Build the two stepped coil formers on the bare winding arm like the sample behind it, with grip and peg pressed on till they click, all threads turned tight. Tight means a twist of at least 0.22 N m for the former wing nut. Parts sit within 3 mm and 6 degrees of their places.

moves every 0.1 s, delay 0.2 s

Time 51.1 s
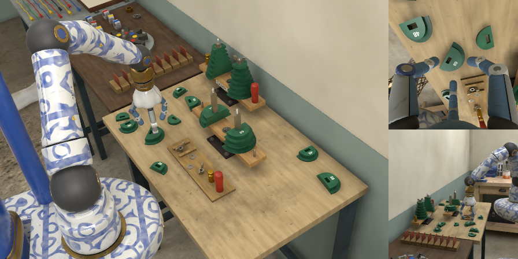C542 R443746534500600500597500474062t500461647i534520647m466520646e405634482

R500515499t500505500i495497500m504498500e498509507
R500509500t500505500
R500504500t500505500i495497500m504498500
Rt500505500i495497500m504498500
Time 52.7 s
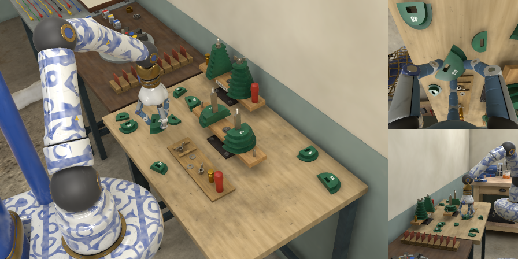C542 R450740534500600500599500511043t500470646i524515646m475515646e411631481

R527469506500463500500
R526470506500463500500e518495495
R526469506500463500500e516496496
R525470505500463500500e518498496
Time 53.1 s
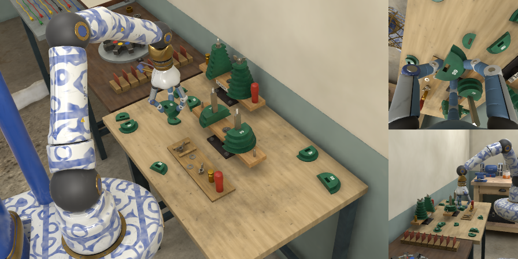C542 R460728536500600500583500556043t500470646i524515646m475515646e418628478

R526470505500463500500
R526470505500463499500i478483488m521486489
R526472505500463499500
R526478505500463500500
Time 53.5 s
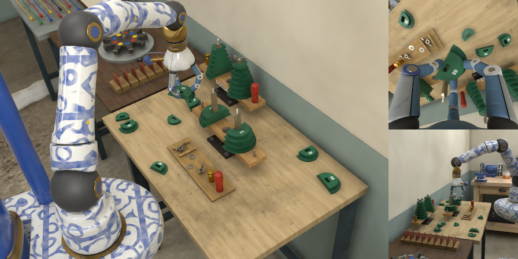C542 R472715538500600500540500592043t500470646i524515646m475515646e426627475

R526484505500463500500
R526491506500463500500
R525495506500464500500
R521499504500470500500i479483489
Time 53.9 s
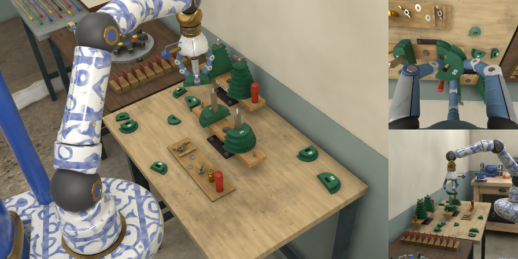C542 R483706540500600500485500599043t500470646i524515646m475515645e435629475

R515500502500478500500
R508500501500488500500
hold
hold
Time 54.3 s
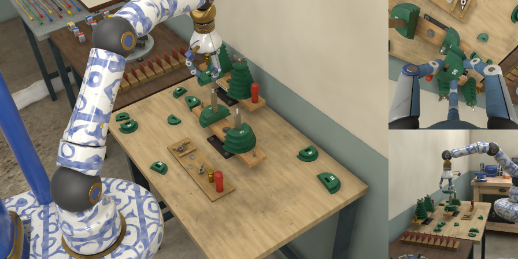C542 R491706541500600499448500585043t500470646i525515646m476515645e443633477

R499500500501500500500i478483488m520485490
R500500500
hold
hold
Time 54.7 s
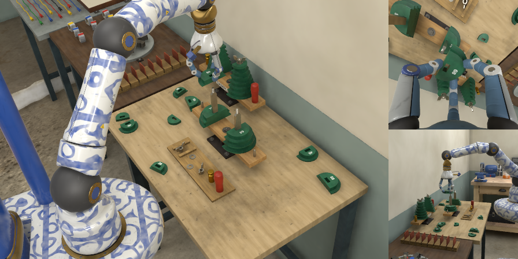C542 R491706541499600500447500585043t500470646i525514646m476515645e444633477

R500502492499500500500
R500504485498500500500e494494496
R501505486498501500500
R500506491498501500500i479482489
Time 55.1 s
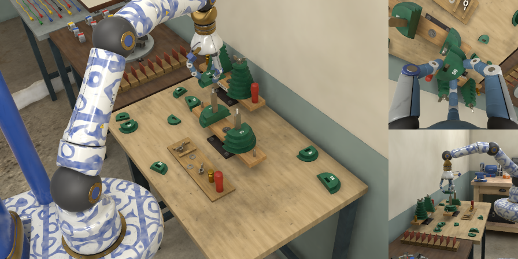C542 R491707539499600499447500585043t500470646i525514646m475515645e444633476

R500508496
R500510499
R500517500
R500524500
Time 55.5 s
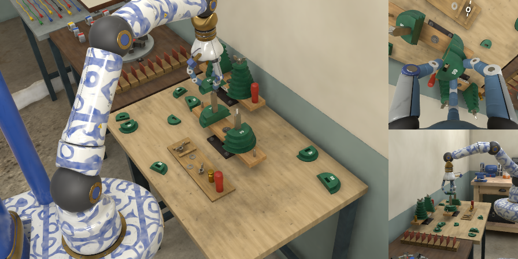C542 R491711535499600497447502585043t500469647i525514646m476515645e442632475

R500528500m519485490
R500530499
R500531499
R500529500
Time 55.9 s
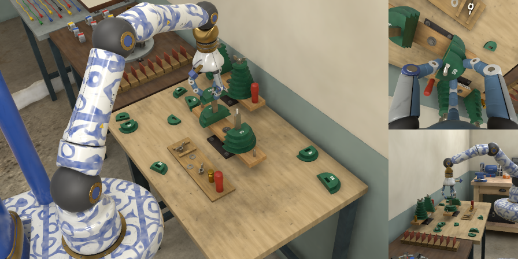C542 R491721536499600497447502585043t500469647i525514646m476515645e443633477

R500522500
R500513500t500517494i483487492m514488493
R500505499t500506498i494495498m505496498
Rt500499500i501500500m500501500
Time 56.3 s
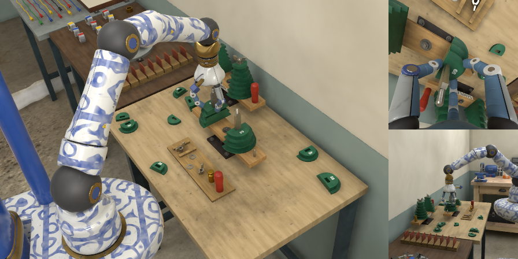C542 R491732535499600497447502585043t500469647i525514646m476514645e445637480

Rt500499500i501501500m499501500
Rt500498500i501501500m499501500
R500500500t500498500i501501500m498500500
Rt500496500i505502500m496502500
Ri505503500m495502501
Rt500498500i504502500
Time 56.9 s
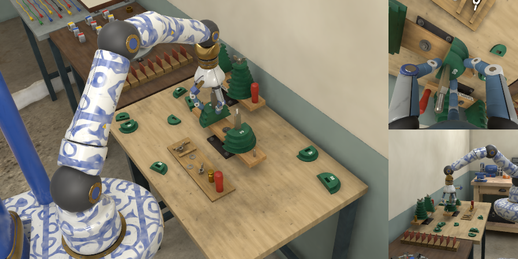C542 R491733535499600497447502585049t500466647i528516647m473516646e445637480

hold
hold
hold
R500488500
R500475500
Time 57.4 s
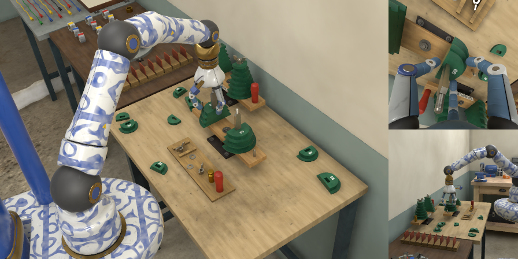C542 R491733535499600497447502585057t500463647i532518647m469518647e445637480

R500459500
R500446500e493487490
R499440501500502500500
R496447505500507500500
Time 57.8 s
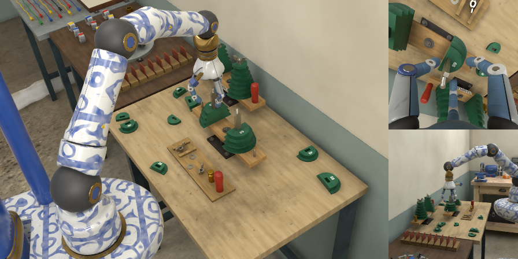C542 R491723536499600497447502585057t500463647i532518647m469518647e444634477

R492479516500519500500
R486514526500532499500
R483535532500538499500
R484539532501538499500
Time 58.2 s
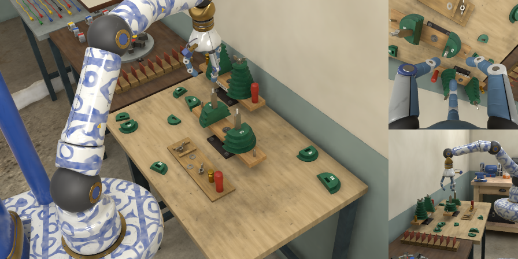C542 R490703538499600498460502591057t500463647i532518647m469518647e441632476

R484541531501539500500
R483541531501539500500
R483541531501539500500e490535525
R483540530502538499500
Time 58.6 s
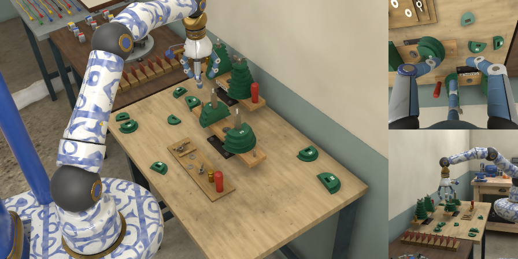C542 R483719552500600498516502599057t500463647i532518647m469518647e439643487

R484539530502537499500
R485537528502535500500
R489529522501527500500
R492519514501518500500
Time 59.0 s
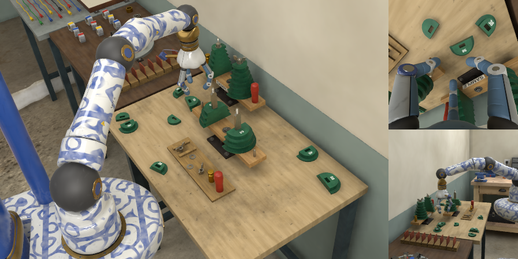C542 R476736566500600499567501574057t500463647i532518647m469518647e436659498

R496510507501509500500
R500503502501503500500
hold
hold
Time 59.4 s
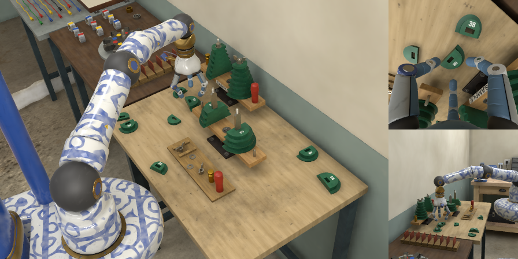C542 R473745573500600499586500551057t500463647i532518647m469518647e437671501

hold
R501506500
R502513500
R501518500
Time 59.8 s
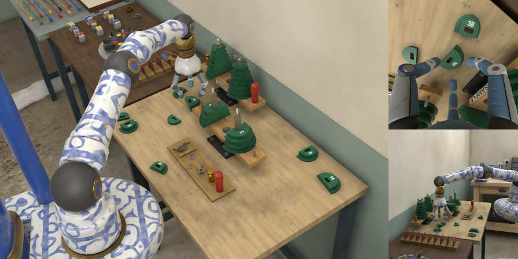C542 R473745573500600500586500551057t500463647i532518647m469518647e437671501

R501520500t500503500i497499500m503498500
R500515500t500506500i495498500m504497500
R500509500i495497500m504497500
R500504500t500506500i495497500m505497500
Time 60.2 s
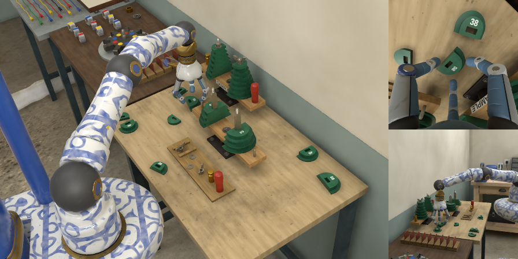C542 R474753573500600500586500551057t500464647i532518647m469518647e438674502

R500501500t500506500i495497500m505498500
Rt500506500i495497500m505498500
Rt500501500i498499500m505497500
Rt500507497i491495496m509494496
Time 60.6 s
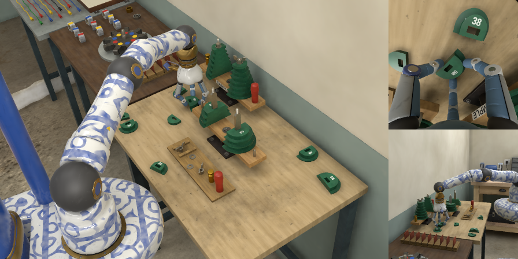C542 R474755573500600500586500551043t500471647i526515647m475515647e438676502

Rt500515494i481489491m518489491
R500498500t500516494
R500489499500499500500t500514494m516490492
R502478496500495500500t500514494
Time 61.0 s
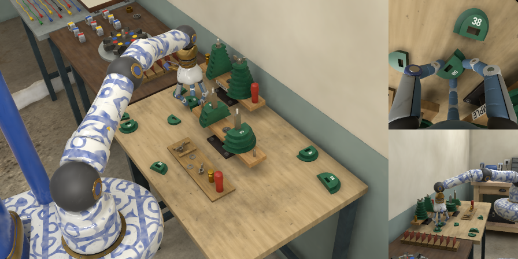C542 R474755573500600500586500551039t500473647i524514646m477514646e438676502

R505468489500485500500m516489492
R509461483500474500500t500515494
R511459478500467500500t500516494i481489491m518488491
R512461475500464500500t500518492i479488489m520486489
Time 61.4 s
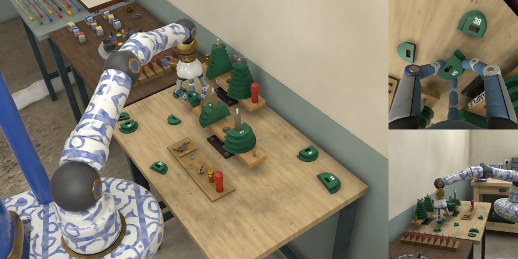C542 R475747571500600500580500560038t500473646i524514646m477514646e437668501

R512465475499463500500t500520491i476486487m522485487e501467482
R512467475499462499500i477486488
R512469475499462499500
R513470474499462500500
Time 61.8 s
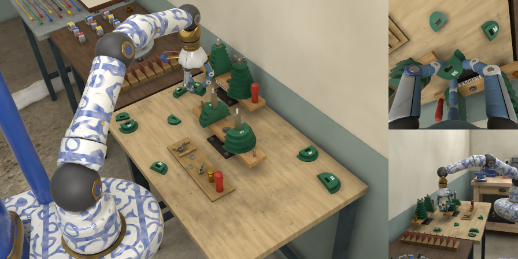C542 R479730561500600501539499592038t500474646i523514646m477514646e437651493

R512472475499462500500
R512472475499462500500
R512473475499463500500
R512476476500465500500
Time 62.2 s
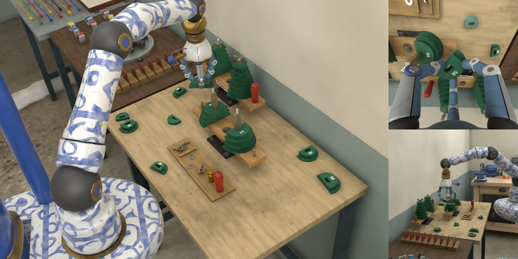C542 R485716548500600500476500597037t500473646i523513646m477514646e440636481

R509482481500471500500
R506487486499479500500
R503494494499489500500
hold
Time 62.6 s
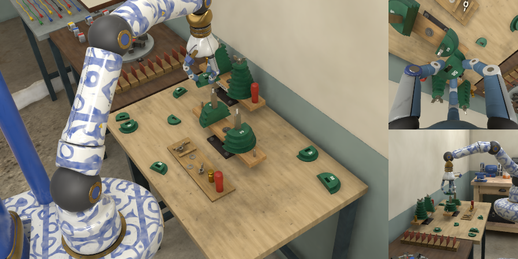C542 R488707539500600501437499577037t500473646i523513646m477514646e442630474

R500500500
hold
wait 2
Rm521484487
hold
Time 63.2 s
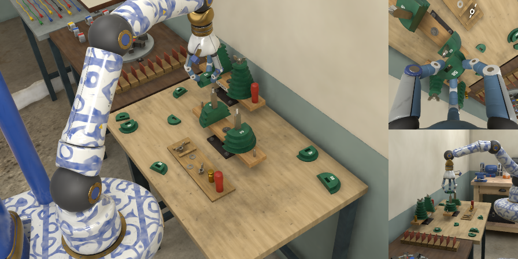C542 R489706538500600500429500571037t500473646i523513646m477513646e443630473

hold
R504502494500501500500e497498499
R507505489500503499500
R506506490
R503507495
R501509498
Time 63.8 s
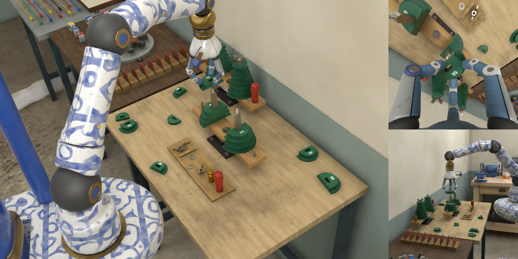C542 R491708535500600500431501573037t500473646i523513646m477513646e442629473

R500513500
R500521500
R500528500
R500531500
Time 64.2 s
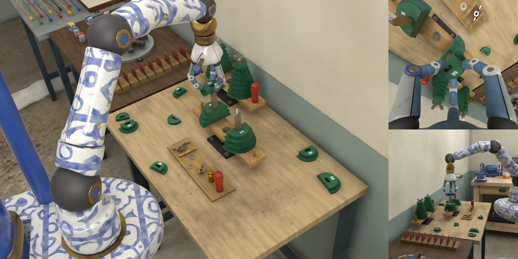C542 R491714534501600500431501573037t500473646i523513646m477513646e442630473

R500530500
R500522500
R500514499t500515494i483489492m516487492
R500506499500501500500t500505498i494496498m506495498
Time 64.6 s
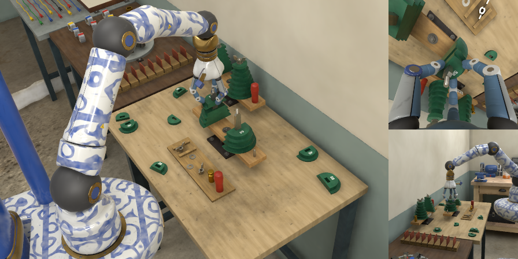C542 R491727534500600499431501573037t500473646i523513646m477513646e444633476

Rt500499500i501500500m500501500
Rt500499500i501501500m499501500
Rt500499500i501501500m499501500
Rt500498500i501501500m498500500
Rt500495500i504502500m496501500
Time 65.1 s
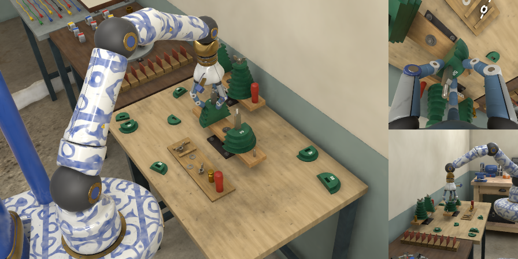C542 R491728534500600499432501573042t500471647i525515646m475515647e445633476

Rm496502500
hold
hold
hold
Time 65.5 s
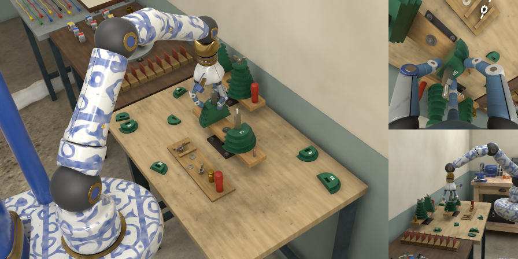C542 R491728534500600499432501573051t500466647i529517646m471517647e445633476

hold
R500489500
R500476500
R499460500
R501449499
R507445495500499500500e497491490
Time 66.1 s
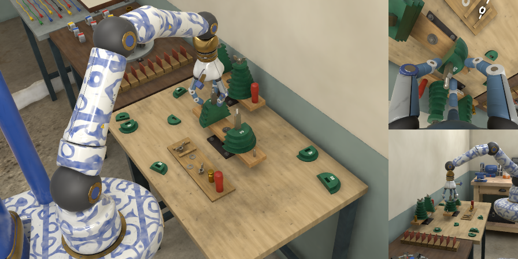C542 R491723534501600500432501573052t500466647i529517646m471517647e444632475

R515448489t500498500i502501500m498501500
R530466478499498500500
R545486468499498500500t500498500i502501500
R552498464500498501500
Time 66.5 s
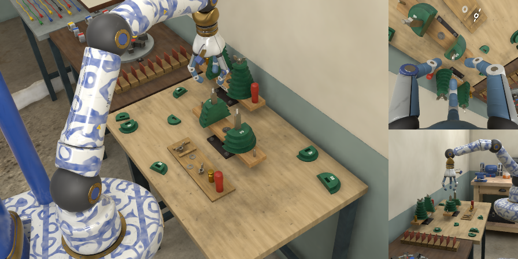C542 R494701532501600500431501573052t500466647i529517647m471517647e443627470

R552502463500498500500
R551508464500498500500
R549517465500498500500
R546527468500498499500
